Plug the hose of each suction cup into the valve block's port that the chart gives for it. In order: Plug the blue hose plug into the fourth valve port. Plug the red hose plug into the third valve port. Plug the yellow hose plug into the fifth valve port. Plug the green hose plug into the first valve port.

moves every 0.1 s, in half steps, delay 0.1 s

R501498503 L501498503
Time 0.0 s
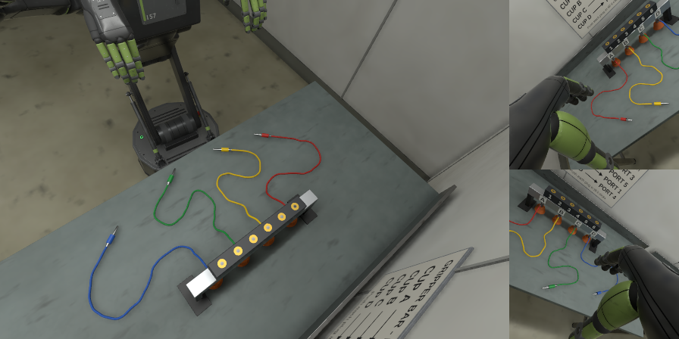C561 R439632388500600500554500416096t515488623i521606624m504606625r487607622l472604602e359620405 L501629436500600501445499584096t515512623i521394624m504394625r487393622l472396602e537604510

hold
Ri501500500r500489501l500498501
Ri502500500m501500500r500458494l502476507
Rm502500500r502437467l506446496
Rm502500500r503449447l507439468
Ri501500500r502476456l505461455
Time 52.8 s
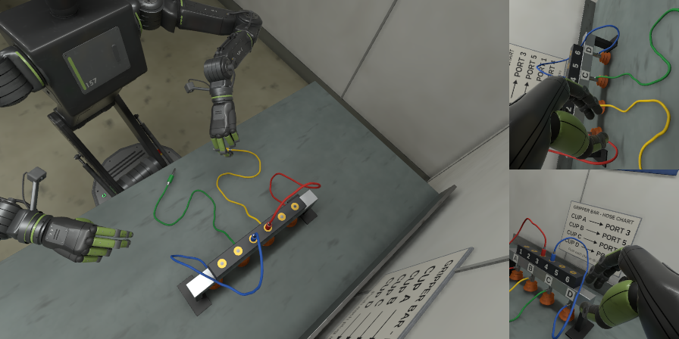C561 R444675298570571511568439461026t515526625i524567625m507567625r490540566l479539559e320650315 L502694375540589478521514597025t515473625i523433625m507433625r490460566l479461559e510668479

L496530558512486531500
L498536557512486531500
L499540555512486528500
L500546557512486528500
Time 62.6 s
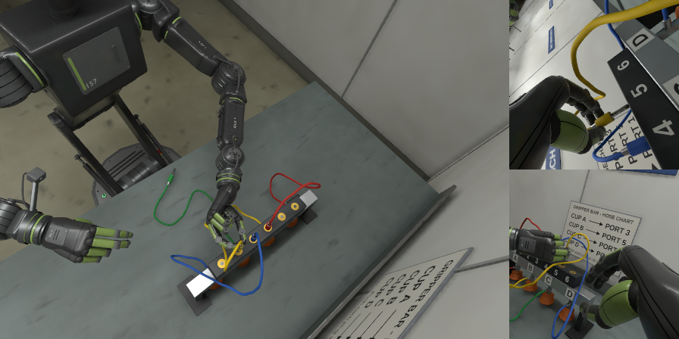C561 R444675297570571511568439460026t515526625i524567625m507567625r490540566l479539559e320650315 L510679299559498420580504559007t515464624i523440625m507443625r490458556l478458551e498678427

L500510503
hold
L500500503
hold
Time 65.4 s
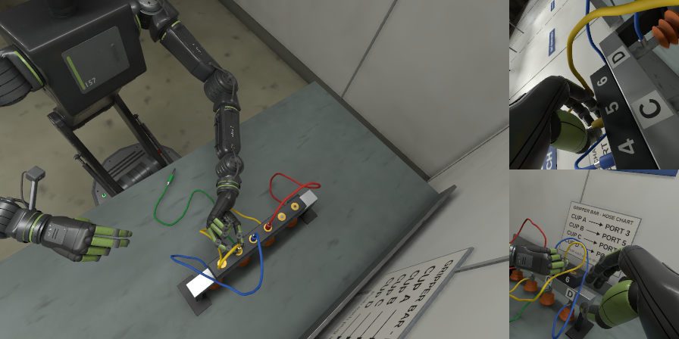C561 R443675298570570511568439461026t515526625i524567625m507567625r490540566l479539559e320650314 L510689299559497419581505558006t509463623i524441625m503443626r490457556l478458551e493686426

L506500503
L506494503
L506490503
L506488503
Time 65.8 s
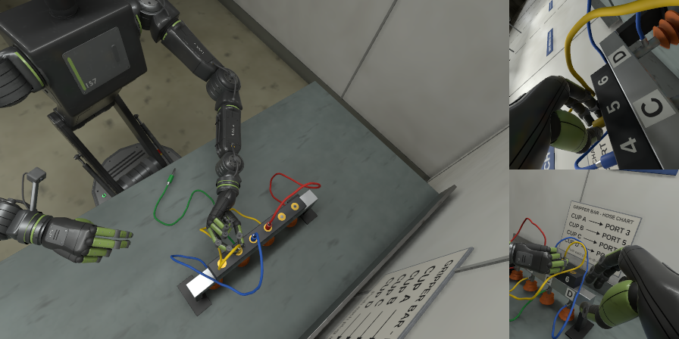C561 R444675297570571512568439460026t515526625i524567625m507567625r490540566l479539559e320650314 L510689299559499419581504559006t511463624i524440625m503443626r490457556l478458551e494684426

hold
hold
L503494503t507471487i496515494m502516492l500500501
L503500503t505486494i498506497m502507495r500501504l501501503
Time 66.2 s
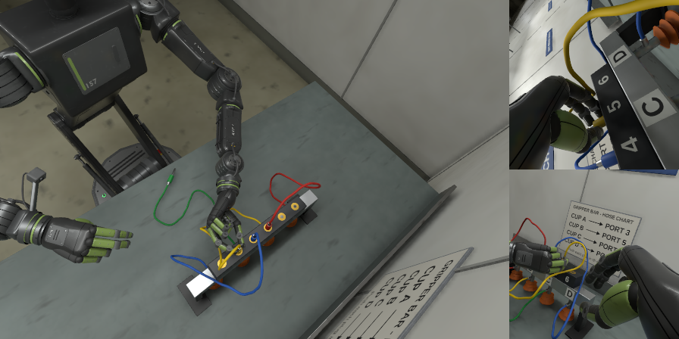C561 R444675297570571512568439460026t515526625i524567625m507567625r490540566l479539559e320650315 L510688299559499419581504559006t512463624i525440626m504443626r490457556l478458551e495684427

L503500506t503504500i499497500m501494499r500503508l501502507
L500504508t502510500i500493500m500490499r500502505l500502505
L493504516t502511501i500493500m500490500
L485500527i500494500m500493501r500500502l500500502
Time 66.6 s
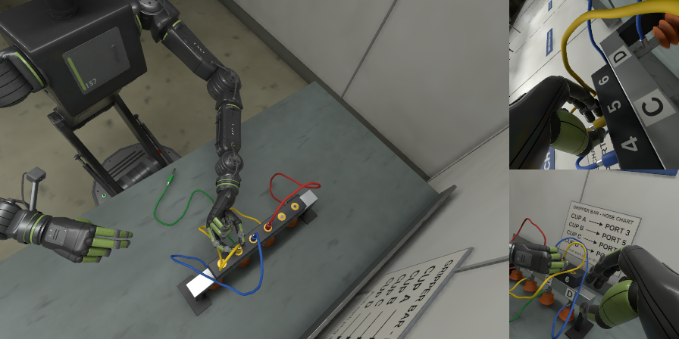C561 R444675297570571512568439460026t515526625i524567625m507567625r490540566l479539559e320650315 L510689300559499420580504559021t515471624i523435625m506434625r490459562l478461557e495685428

L472494543t500503500m500498500
L461492557i501500500m500501500
L451488570i500502500r500500502l500500501
L445484575
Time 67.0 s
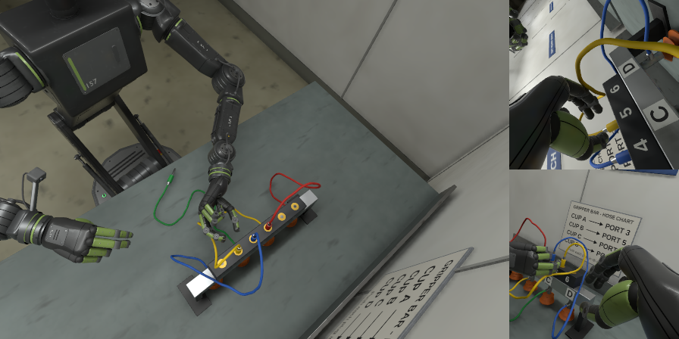C561 R444675297570571512568439461026t515526625i524567625m507567625r490540566l479539559e320650315 L503688309559499420580504559026t515474624i524432625m506433625r490460564l478460558e498688436

L443478578
L441472577
L447468565
L455468551
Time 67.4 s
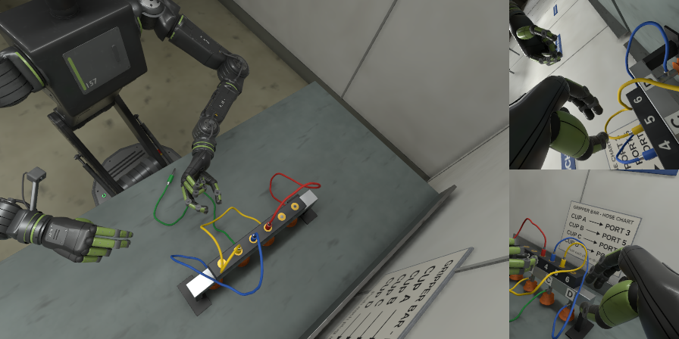C561 R444675298570571511568439461026t515526625i524567625m507567625r490540566l479539559e320650315 L490683326559499419580504559025t515474624i523434625m506433625r490460566l478460559e501690449

L468470533
L479474519
L489482509
hold
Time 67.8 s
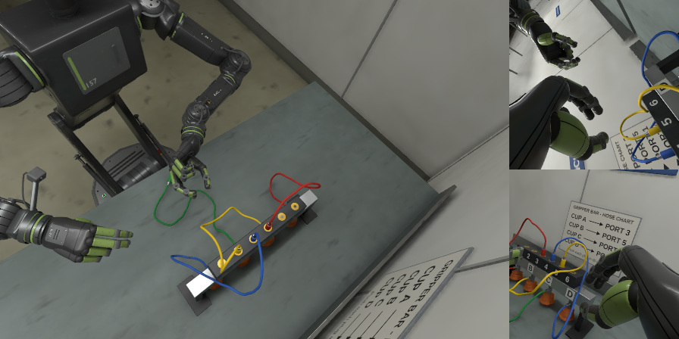C561 R444675297570571512568439460026t515526625i524567625m507567625r490540566l479539559e320650315 L484678332559499420580504559025t515474624i523434625m506433625r490460566l478460559e503688453

hold
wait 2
L501502501501500501500
L506510497506498503500
L508516494510496501500
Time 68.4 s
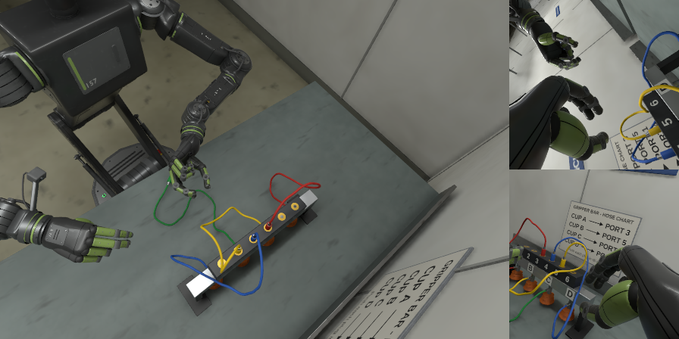C561 R444675297570571511568439461026t515526625i524567625m507567625r490540566l479539559e320650315 L484678331560500420580503560025t515474624i523434625m506433625r490460566l478460559e503687453

L511524491514494503500e501490484
L514532491518492504500e500494483
L515540490523492505500e500490480
L515548490528492505500e501486476
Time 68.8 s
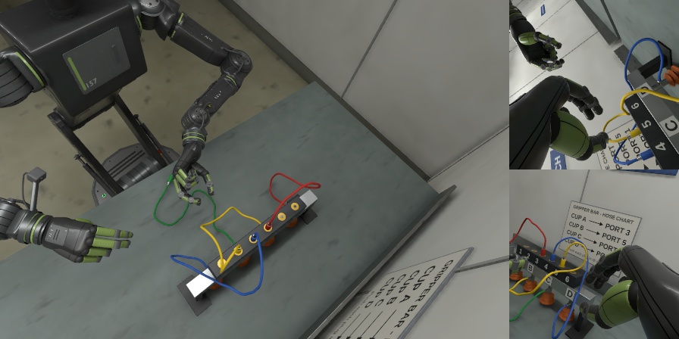C561 R444675297570571511568439460026t515526625i524567625m507567625r490540566l479539559e320650315 L487685329563511423577498564025t515474624i523434625m506433625r490460566l478460559e504685450

L513554493534492505500e500484472
L511560497538494507500e500482472
L507564501542496508500e500478469
L501568510547498507500e500476466
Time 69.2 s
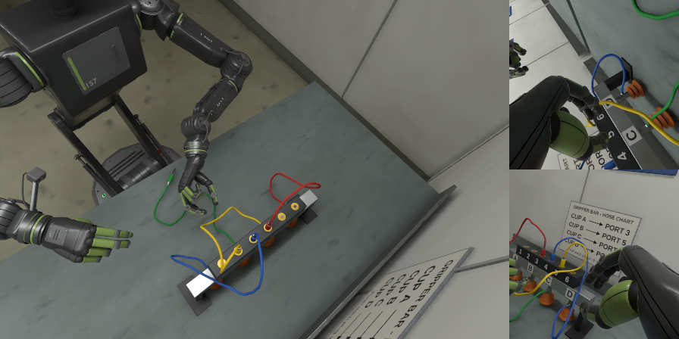C561 R444675297570571511568439461026t515526625i524567625m507567625r490540566l479539559e320650315 L490699327566533433574484565025t515474624i523434625m506433625r490460566l478460559e504682445

L494568517550502507500e498474465
L489562523552504507500e495472462
L483556528554508508500e494472460
L476550536554514511500e493472462
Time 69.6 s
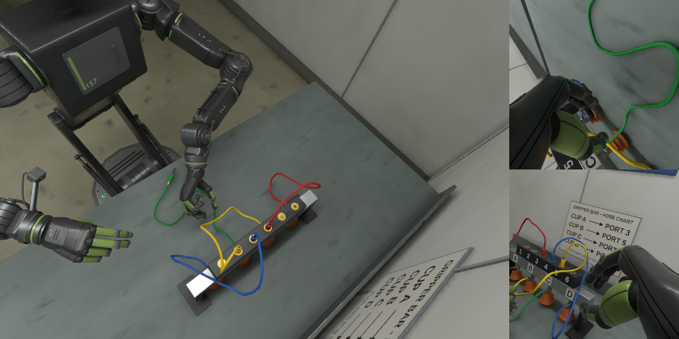C561 R444675297570571511568439461026t515526625i524567625m507567625r490540566l479539559e320650315 L489715331563559449577465554025t515474624i523434625m506433625r490460566l478460559e503677438

L469540543552516515500e493470465
L464528546551520517500e491468463
L461516546547522518500e490470465
L458506546544524521500e488472466
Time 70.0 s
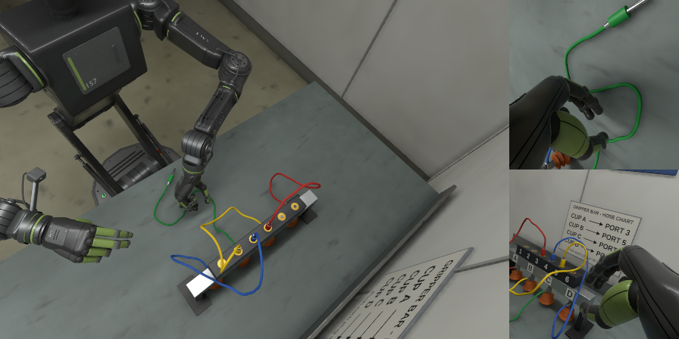C561 R444675297570571511568439460026t515526625i524567625m507567625r490540566l479539559e320650315 L481724341549581469587457526025t515474624i523434625m506433625r490460566l478460559e502671430

L457494544540526522500e488470466
L458486540536524524500e488472472
L461478537531524525500e487474470
L462472533526522525500e488474475
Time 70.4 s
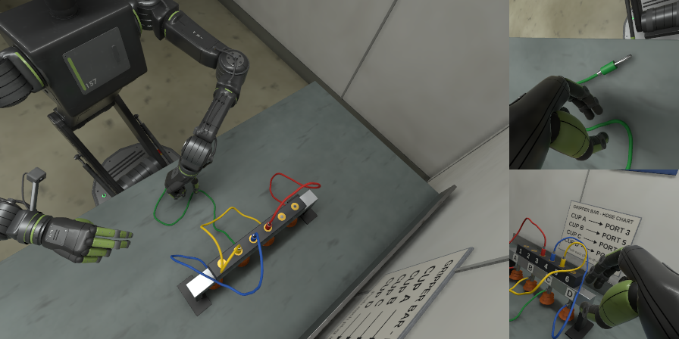C561 R444675297570571511568439460026t515526625i524567625m507567625r490540566l479539559e320650315 L470723351528595488596472495025t515474624i523434625m506433625r490460566l478460559e499663423

L463470529523520525500e487480476
L468468524519520524500e489482480
L475470520514516520500e490482482
L479472516511512517500e491484486
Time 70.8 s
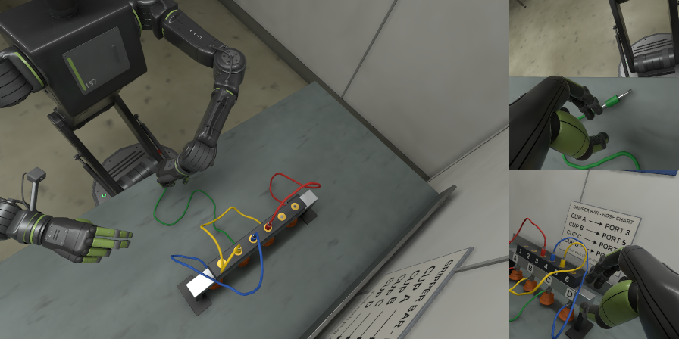C561 R444675297570571512568439460026t515526625i524567625m507567625r490540566l479539559e320650315 L463717356511599498597489479025t515474624i523434625m506433625r490460566l478460559e498659420

L482478513509510514500e491488486
L487484510506508511500
L494488506
L496494504500502503500
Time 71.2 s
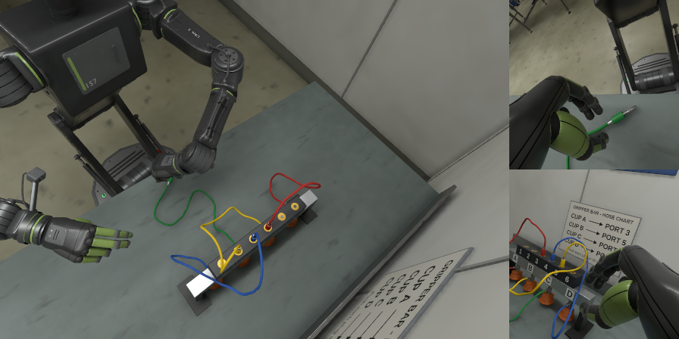C561 R444675297570571511568439461026t515526625i524567625m507567625r490540566l479539559e320650315 L460713358502600503596499472025t515474624i523434625m506433625r490460566l478460559e496657418

hold
hold
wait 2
L492516506
L483536509500498500500
